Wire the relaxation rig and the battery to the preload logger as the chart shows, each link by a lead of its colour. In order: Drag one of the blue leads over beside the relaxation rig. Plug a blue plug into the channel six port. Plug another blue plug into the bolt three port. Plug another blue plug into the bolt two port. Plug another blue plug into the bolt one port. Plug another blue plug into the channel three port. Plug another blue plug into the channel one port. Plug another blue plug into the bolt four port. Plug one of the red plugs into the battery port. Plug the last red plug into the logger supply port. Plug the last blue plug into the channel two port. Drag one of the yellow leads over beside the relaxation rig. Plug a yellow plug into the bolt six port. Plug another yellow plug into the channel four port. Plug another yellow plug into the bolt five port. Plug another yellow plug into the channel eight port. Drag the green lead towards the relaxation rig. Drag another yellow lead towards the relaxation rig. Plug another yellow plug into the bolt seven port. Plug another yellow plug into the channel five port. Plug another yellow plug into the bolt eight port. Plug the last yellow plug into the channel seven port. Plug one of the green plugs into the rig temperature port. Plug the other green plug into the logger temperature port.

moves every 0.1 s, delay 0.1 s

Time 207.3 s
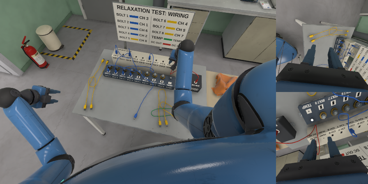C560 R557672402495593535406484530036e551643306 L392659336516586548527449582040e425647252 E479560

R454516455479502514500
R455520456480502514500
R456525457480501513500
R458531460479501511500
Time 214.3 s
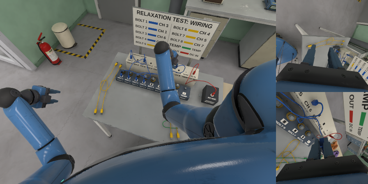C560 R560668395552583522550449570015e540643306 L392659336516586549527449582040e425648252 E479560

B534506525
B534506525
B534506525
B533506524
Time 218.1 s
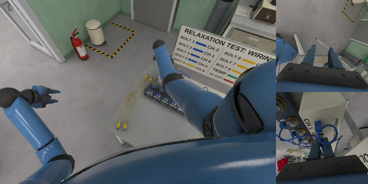C560 R560690393548583471551500586015e539624332 L392659336516586548527449582040e425647252 E479560

R500506500
R500505500
R500506500
R500508499
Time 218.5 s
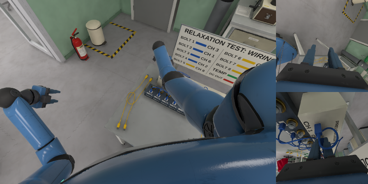C560 R560691393548583471551500586015e539622333 L392659336516586549527449582040e425648252 E479560

R500508500
R500510500
R500511499
R501512499
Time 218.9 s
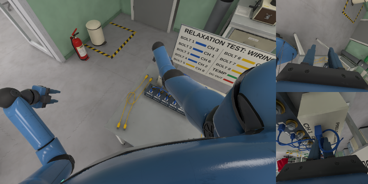C560 R560693394549583471551499586015e539621335 L392659336516586549527449582040e426648253 E479560

hold
R501507499
R501504499
R501502500
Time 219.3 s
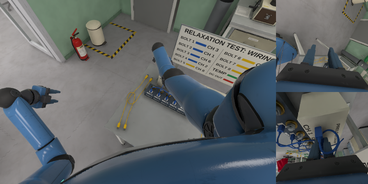C560 R560694394549582472551499586015e539620336 L392659336516586549527449582040e426648253 E479560

R500500500
R500499500
hold
hold
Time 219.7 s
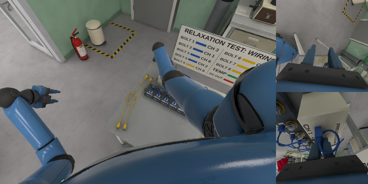C560 R560693393548583471551500586015e539622333 L392659335516586548527449582040e425647252 E479560

R500500500500500500513
R500500501
hold
hold
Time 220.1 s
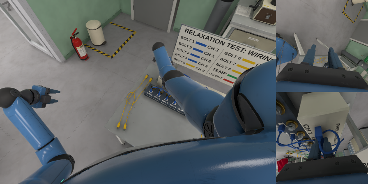C560 R560694393548583471552500586015e539621334 L392659336516586548527449582040e425647252 E479560

hold
hold
hold
hold
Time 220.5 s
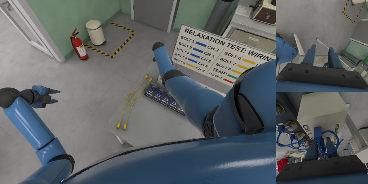C560 R560694393548583471551500586028e539621334 L392659335516586548527449582040e425647252 E479560

hold
hold
R499500499
hold
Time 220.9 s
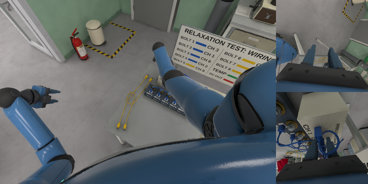C560 R560694393548583471552500586028e539621334 L392659336516586548527449582040e425647252 E479560

hold
hold
R495488503
R488475507
R480463511504499500500
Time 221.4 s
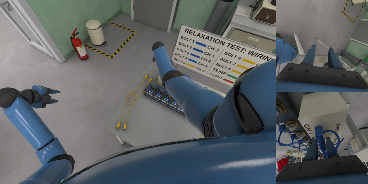C560 R558692394548583471552500586028e538621334 L392659336516586548527449582040e425648252 E479560

R472456514509498500516
R463459514515496502500
R455468511519495505500
R448483499517495509500
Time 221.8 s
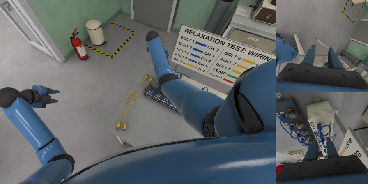C560 R546674400547587485548489587028e533625330 L392659335516586548527449582040e425647252 E479560

R445496486514496512500
R447506477510498514500
R449511471506499515500
R452515466503499515500
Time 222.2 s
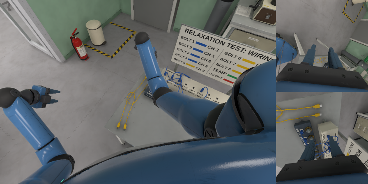C560 R523671395532594508546477586044e528635317 L392659336516586548527449582040e425647252 E479560

R455517463500500515500
R458519460496500514500
R462521459494500512500
R470521464493501510500
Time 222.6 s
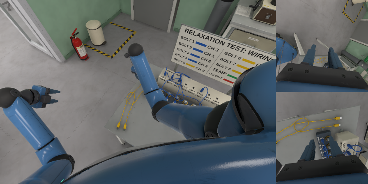C560 R503678380511599509550487586044e528642305 L392659336516586548527449582040e425647252 E479560

R479518472493501507500
R489510484
R496503495
R499500500499500501500
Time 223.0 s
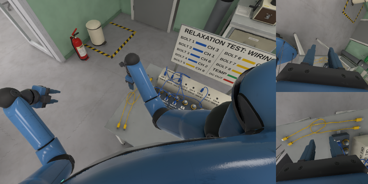C560 R493685368501600501551499586044e528645299 L392659336516586548527449582040e425647252 E479560

R500500500
hold
hold
B496506500
